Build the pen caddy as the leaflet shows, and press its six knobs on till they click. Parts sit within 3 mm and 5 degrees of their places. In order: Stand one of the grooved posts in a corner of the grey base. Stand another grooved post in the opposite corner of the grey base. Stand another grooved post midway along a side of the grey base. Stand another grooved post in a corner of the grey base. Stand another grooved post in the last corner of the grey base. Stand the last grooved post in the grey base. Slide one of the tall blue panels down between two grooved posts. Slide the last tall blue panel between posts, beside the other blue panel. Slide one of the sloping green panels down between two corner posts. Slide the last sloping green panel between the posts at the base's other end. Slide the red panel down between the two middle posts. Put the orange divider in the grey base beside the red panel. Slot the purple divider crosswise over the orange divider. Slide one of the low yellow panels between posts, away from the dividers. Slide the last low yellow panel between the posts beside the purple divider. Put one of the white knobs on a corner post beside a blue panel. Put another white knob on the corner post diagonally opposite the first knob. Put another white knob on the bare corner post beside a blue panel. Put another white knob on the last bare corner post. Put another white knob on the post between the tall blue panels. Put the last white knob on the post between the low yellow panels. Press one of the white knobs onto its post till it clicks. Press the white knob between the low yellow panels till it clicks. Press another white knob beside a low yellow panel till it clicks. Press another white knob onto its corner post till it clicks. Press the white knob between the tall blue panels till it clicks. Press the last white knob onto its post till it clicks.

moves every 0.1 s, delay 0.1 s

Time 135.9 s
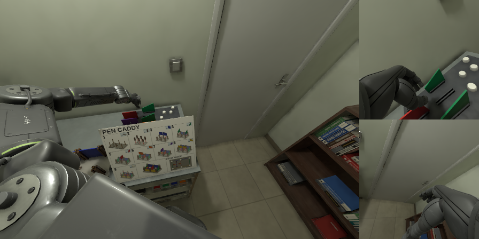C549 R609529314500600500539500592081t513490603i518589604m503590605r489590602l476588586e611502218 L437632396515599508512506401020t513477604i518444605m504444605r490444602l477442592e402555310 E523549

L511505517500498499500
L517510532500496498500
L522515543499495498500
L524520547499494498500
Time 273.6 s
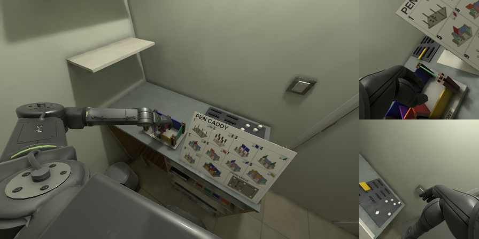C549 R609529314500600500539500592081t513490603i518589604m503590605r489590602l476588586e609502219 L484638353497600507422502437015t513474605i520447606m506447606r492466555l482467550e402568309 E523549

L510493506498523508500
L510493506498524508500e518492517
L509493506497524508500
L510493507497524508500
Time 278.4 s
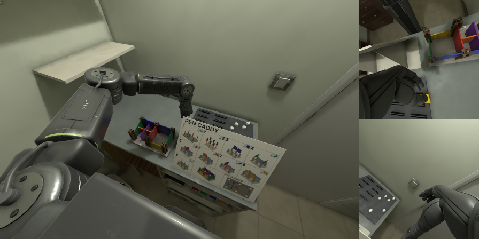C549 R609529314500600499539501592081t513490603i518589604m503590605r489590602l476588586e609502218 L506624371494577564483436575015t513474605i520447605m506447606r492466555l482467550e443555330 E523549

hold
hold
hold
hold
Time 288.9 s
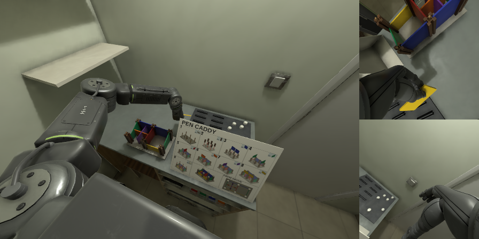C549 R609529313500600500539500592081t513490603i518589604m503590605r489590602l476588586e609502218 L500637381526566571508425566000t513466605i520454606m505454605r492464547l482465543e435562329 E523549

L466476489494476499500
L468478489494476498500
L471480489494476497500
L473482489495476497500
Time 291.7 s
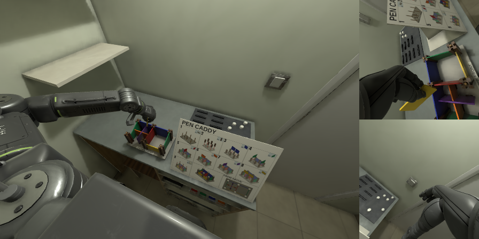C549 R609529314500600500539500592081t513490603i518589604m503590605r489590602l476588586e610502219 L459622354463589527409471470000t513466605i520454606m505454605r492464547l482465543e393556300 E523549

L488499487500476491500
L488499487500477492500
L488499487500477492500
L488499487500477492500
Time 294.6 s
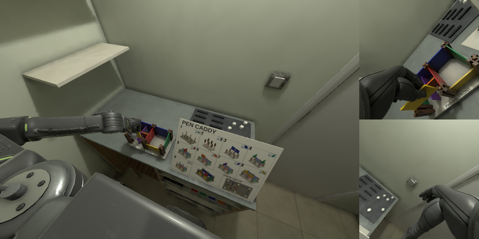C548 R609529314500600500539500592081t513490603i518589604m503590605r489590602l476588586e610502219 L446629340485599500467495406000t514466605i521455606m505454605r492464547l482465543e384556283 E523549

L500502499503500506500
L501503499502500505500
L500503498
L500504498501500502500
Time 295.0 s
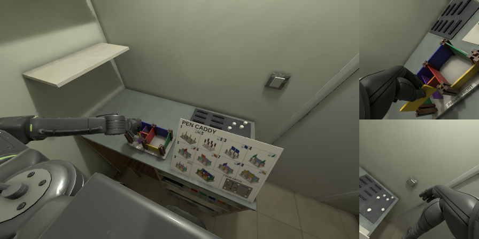C548 R609529314500600500539500592081t513490603i518589604m503590605r489590602l476588586e610502219 L446630340478598503467496406000t513466605i519454606m505454605r492464547l482465543e385556286 E523549

L500505498
L500506499
L500506499
L502505498
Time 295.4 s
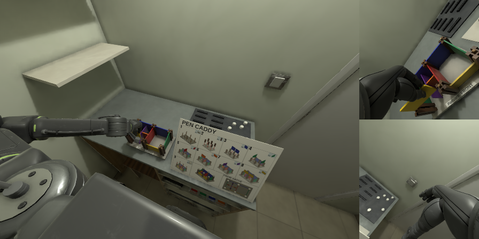C548 R609529314500600500539500592081t513490603i518589604m503590605r489590602l476588586e610502219 L446632340477597504467496406000t513466605i519454606m505454605r492464547l482465543e386557287 E523549

L503503498500500499500
L501502498499500497500
L498502500498500494500
L497501500498500494500
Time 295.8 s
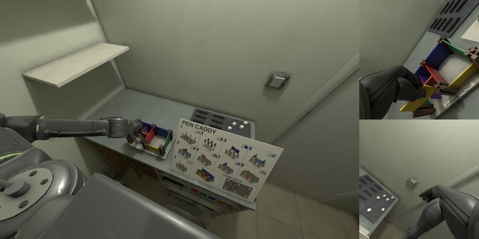C549 R609529314500600500539500592081t513490603i518589604m503590605r489590602l476588586e610502219 L446634340478597504467496406000t513466605i519454606m505454605r492464547l482465543e386557288 E523549

hold
L499500499
hold
hold
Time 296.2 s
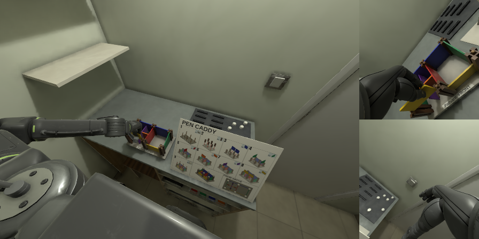C548 R609529314500600500539500592081t513490603i518589604m503590605r489590602l476588586e610502219 L446634340483598502467496406000t513466605i519454606m505454605r492464547l482465543e385556286 E523549

hold
L500508499500501499500
L499516498499502497500
L498520499497501493500
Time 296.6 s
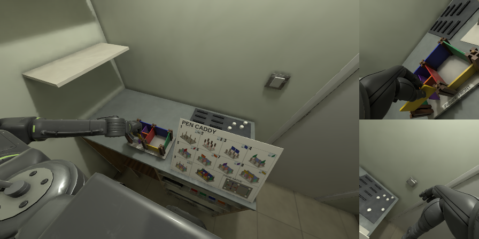C548 R609529314500600500539500592081t513490603i518589604m503590605r489590602l476588586e610502219 L446635340483599502466496406000t513466605i519454606m505454605r492464547l482465543e385556286 E523549

L497520499495500488500
L496520500494499484500
L495521500494499483500t500484493i499509496m500505498
L496523500495499486500
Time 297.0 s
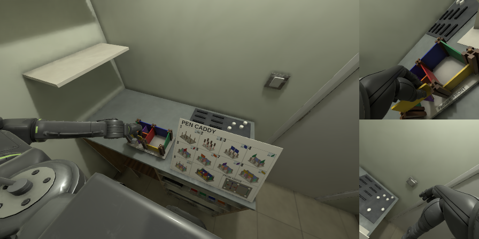C548 R609529314500600500539500592081t513490603i518589604m503590605r489590602l476588586e609502219 L446641341494600498465496406000t514466605i519455606m505454604r492464547l482465543e385557286 E523549

L497524499496499490500
L497531498i499506498m500504498
L496538498
L497501502500500500500
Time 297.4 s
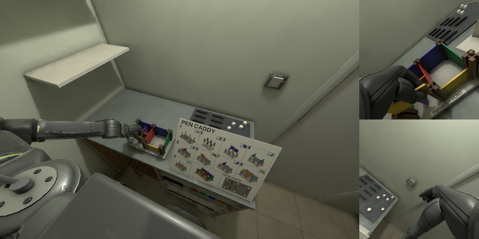C548 R609529314500600500539500592081t513490603i518589604m503590605r489590602l476588586e609502221 L446644343505600494464496407000t512471606i519459604m505458603r492465542l482465542e384557288 E523549

L496497503
L497494505
hold
hold
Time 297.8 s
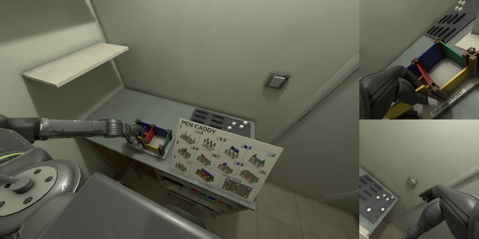C549 R609529314500600500539500592081t513490603i518589604m503590605r489590602l476588586e609502219 L447645341502600492463493407001t512474606i519462603m505459602r493464544l482465542e385557287 E523549

L497499499
hold
L499499500t502476493
L498499499t501485496r499500501
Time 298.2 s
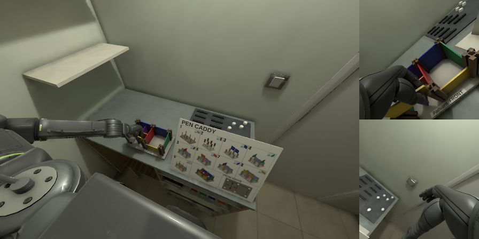C548 R609529314500600500539500592081t513490603i518589604m503590605r489590602l476588586e609502219 L446644342502600493463494407001t512474606i519461603m505459602r493463545l482465542e385557288 E523549

L497498497t500497500i500500499r500500501
L496497495t500501500i500499500m500499500r501500500
Lt500501499i500498500m500498500r501500500
L497498495t500502499i500497500m500497500r500500499
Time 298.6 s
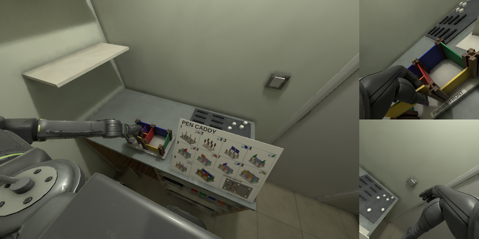C549 R609529314500600500539500592081t513490603i518589604m503590605r489590602l476588586e609502219 L446644341503600493464495407002t512475607i519461603m505459602r493463546l482465542e385557286 E523549

L498498496t500503499i500497500m500496500r499500500
L498496496502500500500t500505500i501490501m500491502r499501501l500501502
L498493497506502503500t500504499i501487501m500489502r499503506
L498490497510503506500t501501499i501489501m501491502r499503509l500502505
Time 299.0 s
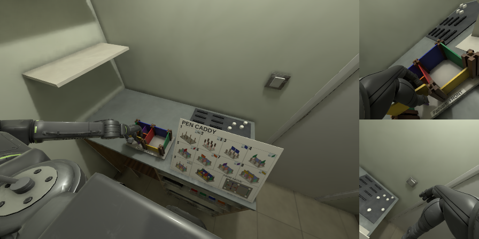C549 R609529314500600500539500592081t513490603i518589604m503590605r489590602l476588586e610502219 L446643340504600494464496407009t512478606i519456604m505455602r493463546l482465543e384556285 E523549

L498489498512504507500t501499499i500493501m501495502r499502506l500500503
L498490498513504507500m500497501l500500502
L498492498512504507500t500499500r500500502l500500501
L499494497511503506500t500499500m500499500l500500501
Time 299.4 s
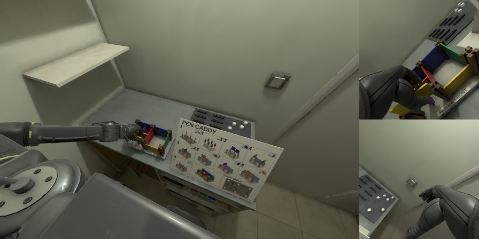C548 R609529314500600500539500592081t513490603i518589604m503590605r489590602l476588586e610502219 L445640341497600506460504408021t513478605i520445605m505445605r491466553l482466547e384556283 E523549

L499496498
Lr500500501l501500501
Ll501501502
Ll500500501
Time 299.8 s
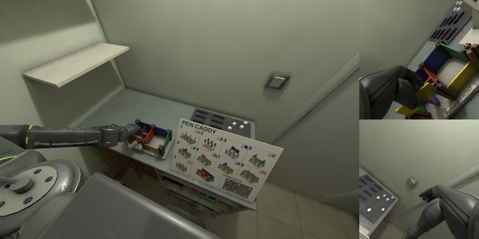C548 R609529314500600500539500592081t513490603i518589604m503590605r489590602l476588586e610502219 L444639341492599515458511410020t513477605i520445605m505444605r492466555l482466548e383556282 E523549

Ll500500501
Lt500497500i500501500m500501500l500500501
Lt500494500i500504500m500504500
L500499498
Lt500494500i500504500m500505500
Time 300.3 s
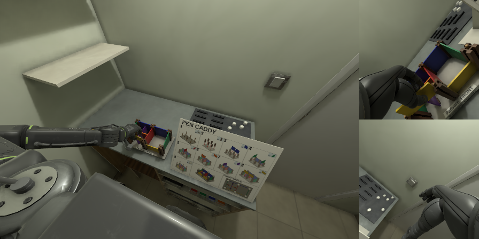C548 R609529314500600500539500592081t513490603i518589604m503590605r489590602l476588586e610502219 L444639341492598515458511410015t513474605i520447605m505446605r492466555l482467550e383556282 E523549

Lt500495500i500504500m500505500
Lt500495500i500504500m500505500
Lt500495500i500504500m500505500
Lt500494500i500505500m500505500
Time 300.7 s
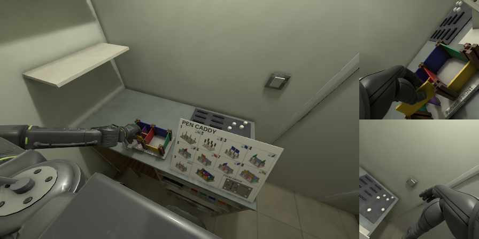C548 R609529314500600500539500592081t513490603i518589604m503590605r489590602l476588586e610502219 L444638340492598515458511410004t513468605i520451605m505452605r492466555l482467550e383556281 E523549

Lt500499499i500505500m500505500
Lt500496499i500501500m500501500
L499500499t501489496i499503498m499503498r500500499l500500499
Lt502482493i498504497m499505496r500500497l501500498
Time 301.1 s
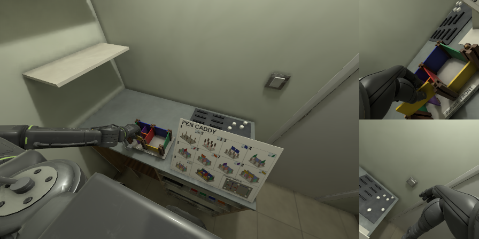C548 R609529314500600500539500592081t513490603i518589604m503590605r489590602l476588586e610502219 L444638340492598515458511410001t513468605i520454606m506455606r492466555l482467550e383556281 E523549

Lt502481492i498507496m499508495
Ll501500498
Lt501484494i499508497r500500498l500500498
Lr500500498
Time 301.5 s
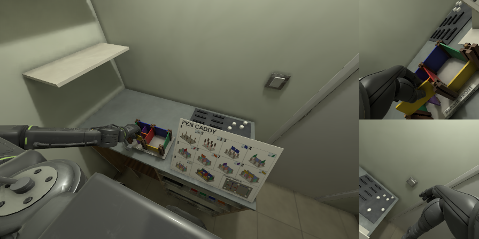C548 R609529314500600500539500592081t513490603i518589604m503590605r489590602l476588586e610502219 L444639340492598515457511410000t513465604i520453605m505454605r492466552l483467547e383556281 E523549

Lr500500498l500500498
hold
Lt501484493r500500498l500499498
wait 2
L500499499500500499500r500499498l500499498
L499498499499500498500
L498497500498500496500
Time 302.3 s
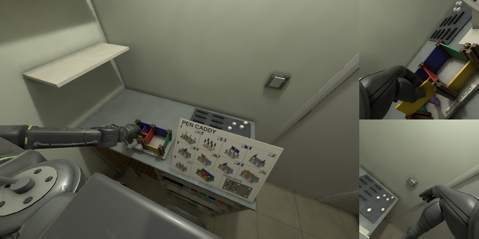C548 R609529314500600500539500592081t513490603i518589604m503590605r489590602l476588586e610502219 L444639340492599515458511410000t513465604i520453605m505454605r492466549l482466544e383556281 E523549

L498495500498500494500
L497494500497500492500r500499499
L496493500497500490500
L496493500496500490500
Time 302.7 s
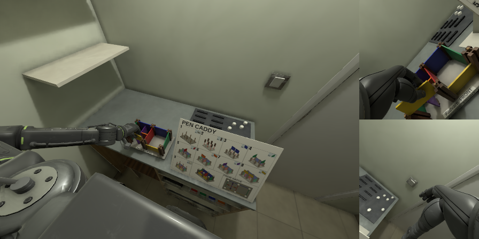C548 R609529314500600500539500592081t513490603i518589604m503590605r489590602l476588586e610502219 L444637341498599513458511410000t513465604i520453605m505454605r492465548l482465543e382555279 E523549

L496493500496500490500
L497493501497500491500
L497494501498500493500
L498496500499500495500
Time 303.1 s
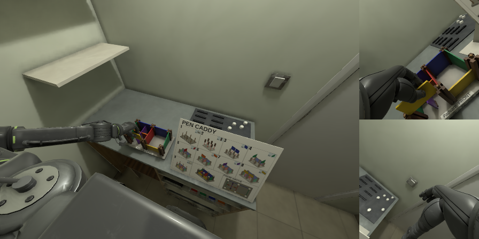C548 R609529314500600500539500592081t513490603i518589604m503590605r489590602l476588586e610502219 L443635341509599508459511409000t513465604i520453605m505454605r492465547l482465543e381553276 E523549

L499498499
hold
hold
L500500498501500500500
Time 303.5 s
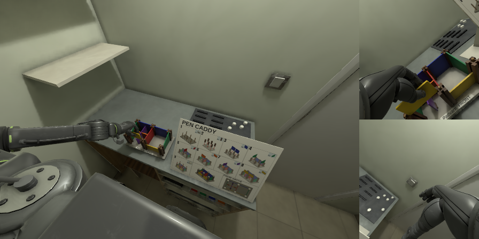C548 R609529314500600500539500592081t513490603i518589604m503590605r489590602l476588586e610502219 L443635341513599507460512409000t513465604i520453605m505454605r492465547l482465543e381553275 E523549

L500501497502501500500t501486494r499499500
L500502497502501501500
L500504497t500486495
L500506498501500501500t500487495
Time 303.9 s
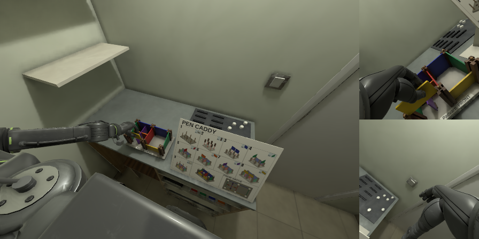C548 R609529314500600500539500592081t513490603i518589604m503590605r489590602l476588586e610502219 L443635341513599509459513410000t513465604i520453605m505454605r491464547l482465543e381553274 E523549

L500507499i498507498m500507496
L499506499
hold
hold
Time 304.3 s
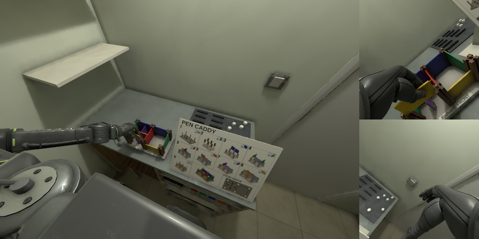C548 R609529314500600500539500592081t513490603i518589604m503590605r489590602l476588586e609502219 L443637340512599509459514410000t513466605i519453605m505454605r491464547l482465543e381554275 E523549

hold
hold
L498498499499500497500t500485494i499508497m499508497
L497496499498500495500
L497495500497500492500t500484494
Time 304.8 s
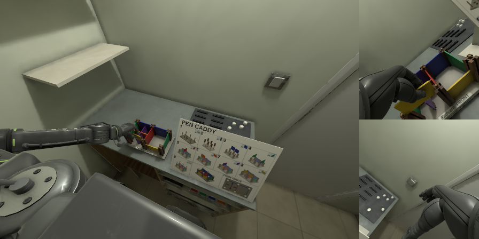C548 R609529314500600500539500592081t513490603i518589604m503590605r489590602l476588586e609502219 L443637340514599509459514410000t513466605i519453605m505454605r491464547l482465543e381554275 E523549

L497495500497500491500m499508496
L498495500497500493500
L499497499498500495500
L500499499499500497500
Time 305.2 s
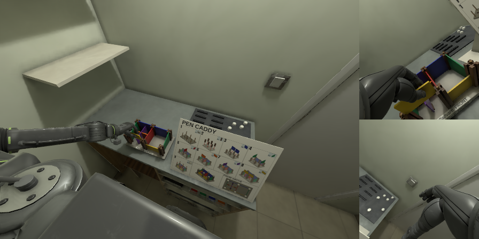C548 R609529314500600500539500592081t513490603i518589604m503590605r489590602l476588586e610502219 L443635340522597505460514409000t513466605i520453605m504454605r491464547l482465543e381553274 E523549

L500501499
L500501499
hold
hold
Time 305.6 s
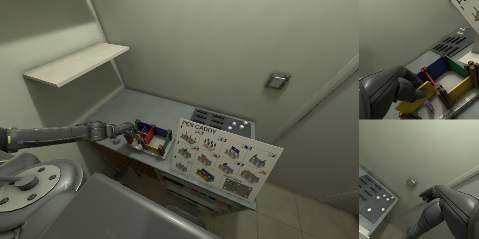C548 R609529314500600500539500592081t513490603i518589604m503590605r489590602l476588586e610502219 L443636340524597505461514409000t513466605i520454605m504454605r491464547l482465543e381552274 E523549

hold
L500502499498501501500
L500506500496501503500
L501510499496501503500
L502512499498501503500
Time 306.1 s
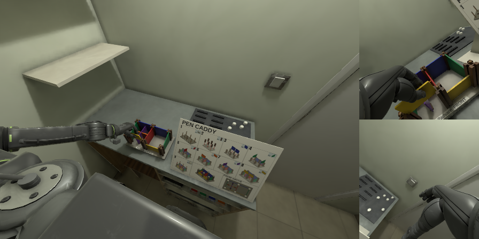C548 R609529314500600500539500592081t513490603i518589604m503590605r489590602l476588586e610502219 L442637340523597503460512409000t513466605i520454605m504454605r491464547l482465543e381552275 E523549

L501512499500501503500
L501512499t499484493i498508496
L500509498
hold
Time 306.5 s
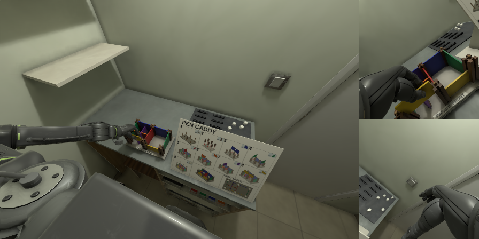C549 R609529314500600500539500592081t513490603i518589604m503590605r489590602l476588586e610502219 L443641340520598501458509410000t512466605i519454605m504454605r491464547l482465543e382554278 E523549

hold
hold
hold
hold
hold
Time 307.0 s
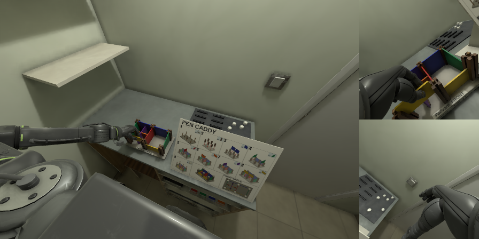C548 R609529314500600500539500592081t513490603i518589604m503590605r489590602l476588586e610502219 L443642340520598501458509410000t512465604i519453605m504454605r491464547l482465543e382554279 E523549

hold
L500500498
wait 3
L500505498499500502500
L501510498498500504500
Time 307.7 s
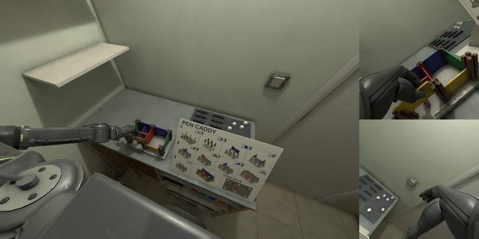C549 R609529314500600500539500592081t513490603i518589604m503590605r489590602l476588586e610502219 L443642340519598501458509410000t512465604i519453605m504454605r491464547l482465543e382554279 E523549

L501516498499500505500
L501520498500500505500t499486494m501509495
L501522498502500505500
L501522498502500505500
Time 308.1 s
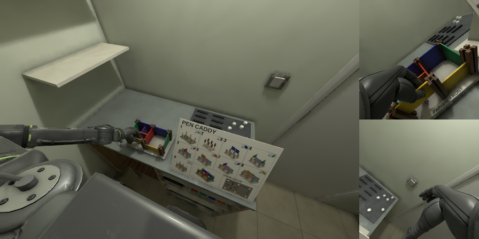C549 R609529314500600500539500592081t513490603i518589604m503590605r489590602l476588586e610502219 L443648340514599500458506409000t512465604i519453605m505454605r491464547l482465543e383556282 E523549

L501520498502500504500m499508496
L501518498
L501515498
L500512498
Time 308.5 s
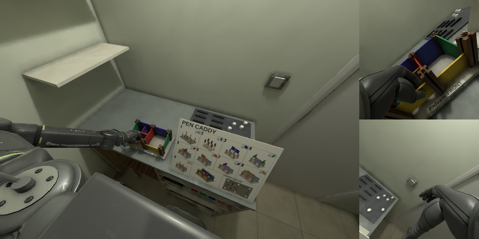C549 R609529314500600500539500592081t513490603i518589604m503590605r489590602l476588586e610502219 L443654340511599502458506409000t512465604i519453605m507454605r491464547l482465543e386558287 E523549

L500507498
hold
L500501498
hold
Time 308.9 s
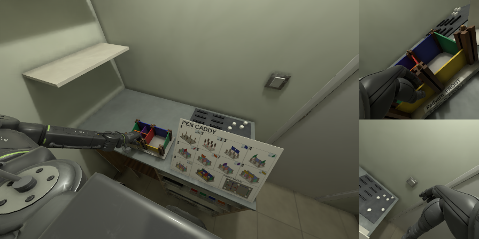C549 R609529314500600500539500592081t513490603i518589604m503590605r489590602l476588586e610502219 L443657340511599502458506409000t512465604i519453605m507454605r491464547l482465543e387559289 E523549

hold
Lt500489496i500506498m499506497
L499499498t500496499i500502499m499502499
Lt500501500i500499500m500499500
Lt500501500i499499500m500499500
Lt499502500i499499500m500499500
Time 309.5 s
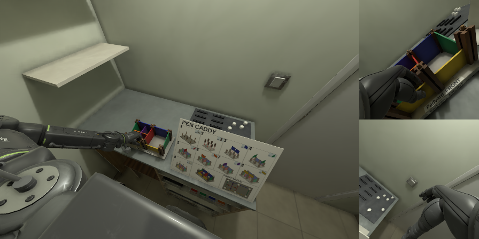C549 R609529314500600500539500592081t513490603i518589604m503590605r489590602l476588586e610502219 L443656340510599502458506409002t513466605i519452605m506453605r491464547l482465543e387559289 E523549

L500498498t499503500i500498500m500498500
L500490498t500507500i500494500m500495500r500501501l500500501
L501480499t500512500i500487500m500488499r500500503l501502502
L501468500500502501500t501515500i500484500m499485499r500501503l500501503
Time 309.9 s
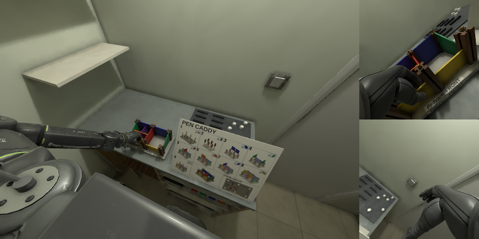C549 R609529314500600500539500592081t513490603i518589604m503590605r489590602l476588586e610502219 L443655340510599502458506409010t512471605i519448605m506449605r491465548l482465543e386559289 E523549

L500460503500504501500i501490500m499489500r500501506l501502504
L498463507500509501500i501497500l500501505
L497470513500514502500t500503500
L497478518501519502500r500501502
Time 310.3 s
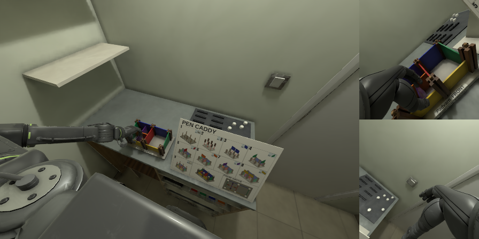C548 R609529314500600500539500592081t513490603i518589604m503590605r489590602l476588586e610502219 L442644341509600501453505412035t513484605i520436605m506436605r491466553l482468548e383555282 E523549

L497483522501521502500t500501500r500500501
L497486523501522502500r500500501
L497487523501522502500r500500501
L497487522501523502500
